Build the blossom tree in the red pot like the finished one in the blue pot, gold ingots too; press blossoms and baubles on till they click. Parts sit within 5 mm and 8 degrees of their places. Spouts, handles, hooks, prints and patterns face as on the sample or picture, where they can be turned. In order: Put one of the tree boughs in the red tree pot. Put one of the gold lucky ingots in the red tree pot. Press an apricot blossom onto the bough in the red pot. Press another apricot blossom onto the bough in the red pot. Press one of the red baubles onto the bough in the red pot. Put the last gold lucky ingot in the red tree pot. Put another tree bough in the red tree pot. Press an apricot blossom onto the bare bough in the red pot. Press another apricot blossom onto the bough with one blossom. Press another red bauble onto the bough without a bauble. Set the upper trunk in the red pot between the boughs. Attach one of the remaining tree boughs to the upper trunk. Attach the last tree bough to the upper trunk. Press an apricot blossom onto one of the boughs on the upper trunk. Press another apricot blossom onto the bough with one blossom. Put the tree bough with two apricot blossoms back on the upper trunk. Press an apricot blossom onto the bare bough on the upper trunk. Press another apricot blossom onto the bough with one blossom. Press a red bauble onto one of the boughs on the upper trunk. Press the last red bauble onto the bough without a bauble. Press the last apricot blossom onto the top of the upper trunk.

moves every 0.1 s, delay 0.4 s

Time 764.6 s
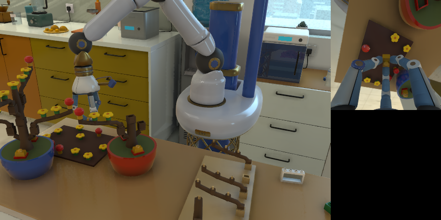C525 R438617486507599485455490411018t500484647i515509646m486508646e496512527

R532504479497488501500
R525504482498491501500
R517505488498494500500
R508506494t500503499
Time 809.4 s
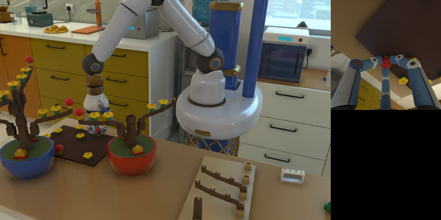C525 R439637501500600500400500504019t500482645i515509646m484509646e492516524

R522473489
R531468488
R537465488500500500500
R540465489
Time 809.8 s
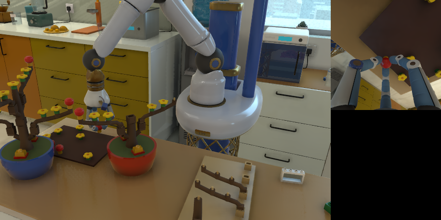C525 R441632500500600500400500504019t500482645i515509646m484508646e494514524

R540465489500500500500
R539464489
R540464488500501500500
R540465487
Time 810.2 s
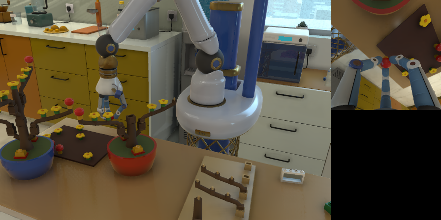C525 R455618495499600500400499504019t500482645i515509646m484508646e509505526

R540465486500500500500
R541467485
R543469483500500500500
R543472481
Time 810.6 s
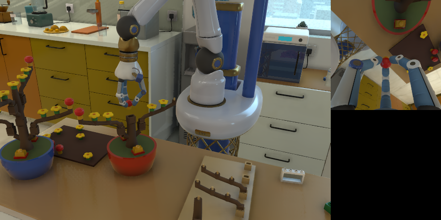C525 R472603491497600500400497505019t500482645i515509646m484508646e528498531

R542477480
R539483479
R534489480500501500500e511501502
R526494484e508500499
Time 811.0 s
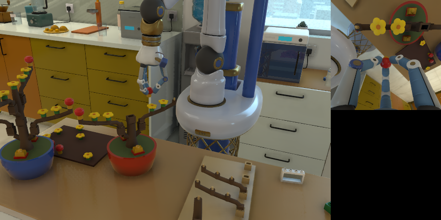C525 R490589484495600500400496505019t500482645i515509646m484508646e544495538

R515500491
R506504496
R502504498
hold
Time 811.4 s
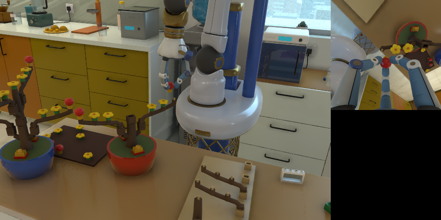C525 R506582476495600500400495506019t500482645i515509646m484508646e552496541

hold
hold
hold
R500504499502499500500
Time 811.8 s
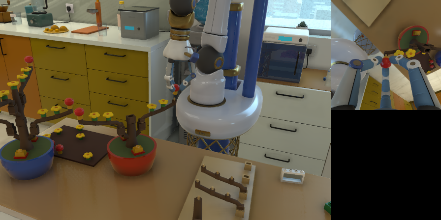C525 R509583474495600500400495506019t500482645i515509646m484508646e552496541

R499508499503499500500
R499508499
R500506500
R500505500
R499506500
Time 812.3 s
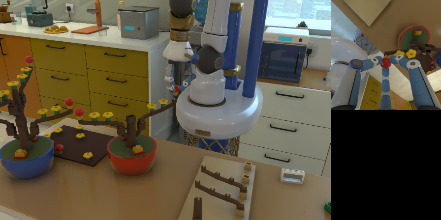C525 R509584474495600502400495505019t500482645i515509646m484508646e552495540

R499507500
R500507500t500518491i477486485m524488485
R500507500
R499507500
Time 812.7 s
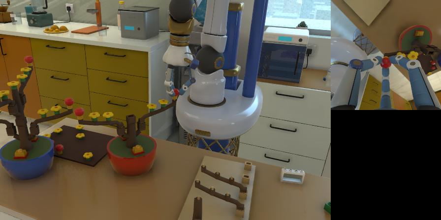C525 R509587474495600502400495505019t500482645i515509646m484508646e550495539

hold
R499505499t500518490i476486484m524487484
R500502499
R500498500
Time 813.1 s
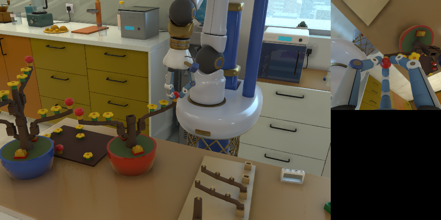C525 R509589474495600502400495505019t500482645i515508645m484508645e549495538

R500498500t500519490i475486483m525486483
hold
hold
Rt500510496i486492493m514493493
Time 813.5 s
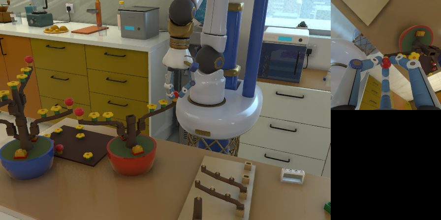C525 R509589474495600502400495505019t500482645i515508645m484508645e549495538

Rt500499500i499500500m501500500
Ri501500500m499500500
Rt500499500i501501500m499501500
Rt500499499i501501499m499501499
Rt500498499i502501499m498501499
Rt500497499
Rt500498500i502501500
Ri503501501m498501501
Rt500498501i503502501m498502501
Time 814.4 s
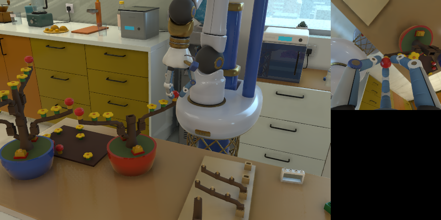C525 R509588474495600502400495505024t500480645i517510646m482510646e549495538

R500497500
R500492500t500498501
R500488498500499500500
R498486493500498500500
R496487484500495500500
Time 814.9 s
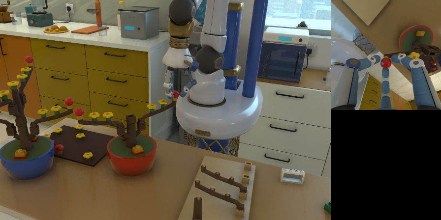C525 R509588474495600502400495505031t500477645i521512646m480511646e549495538

R494489472499491500500
R495495461499487499500
R497503454499485499500
R500510450498484500500
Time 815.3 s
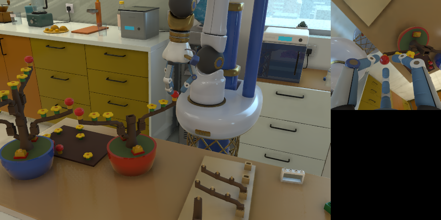C525 R508583472495600502400495502033t500475646i521512646m479512646e549495539

R504514450497483500500
R506515450497482500500
R507515451497482500500
R509514450497482500500
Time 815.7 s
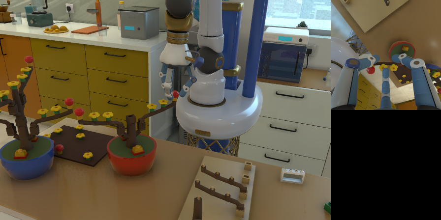C525 R507582454496600500402496483033t500475646i521512646m479512646e538496529

R510514450496482500500
R510514451496483500500
R509514451497484501500
R509515451497485501500
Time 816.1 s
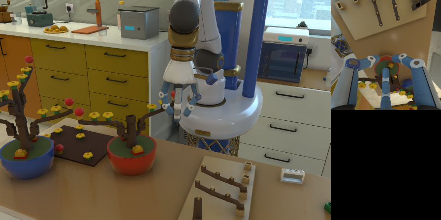C525 R510589433497600497409496458033t500475646i521512646m479512646e526502514

R509516451497486501500e492532462
R509516453497487501500
R507515456497488501500
R506513461497490501500
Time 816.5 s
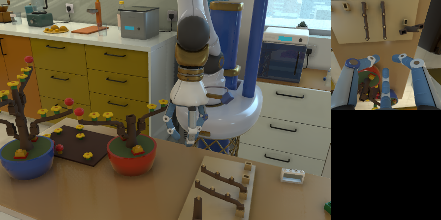C525 R514595411498600493423494437033t500475646i521512646m479512646e519512497

R505511468498493501500
R504509479498495501500
R502508489
R500505496
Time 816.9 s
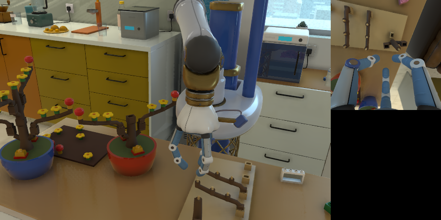C525 R517601393499600490434492425033t500475646i521512646m479512646e518527480

hold
hold
hold
hold
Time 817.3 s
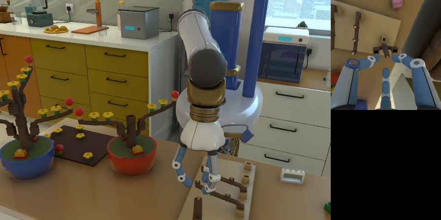C525 R519606384499599489441490420033t500475646i521512646m479512646e520536472

R500500500
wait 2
R500507500i499500500
R500514499t500505498i493496497m507496497
R499519497t500501500i499499500m501500500
R499521497t500504499i495497498m505497498
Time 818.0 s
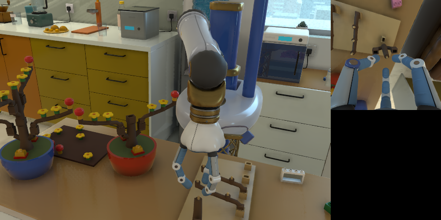C525 R519606383499599488441490420033t500475646i521512646m479512646e520536472

R500522498t500509497i489493495m511493495
R500520498t500499500i500500501m500500501
R500516498t500504499i494497498m506497498
R500512499t500495503i508505505m492505505
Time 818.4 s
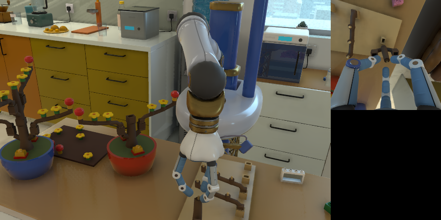C525 R519613382499599488441490420027t500478645i518510645m482510645e520538471

R500505499i506504503m494504503
Rt500496502i506503503m493504503
hold
Rm499500500
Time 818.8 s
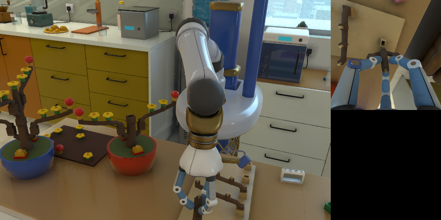C525 R519621382499599488441490420017t500481644i513508644m487508644e520542469

Rt500503500i497498500m503498500
Rt500505500i495497500m505497500
Rt500505500i495497500
Rt500505500i494497500m505497500
Ri498499500
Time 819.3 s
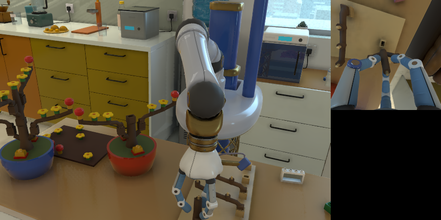C525 R519621381499599488441489420029t500478647i519511647m480511647e520542469

Rt500507497i490494495m510495495
R500500501t500515492i481489487m519489488
Rt500518490i477487484m522487485
Rt500515491i480489487m519489487
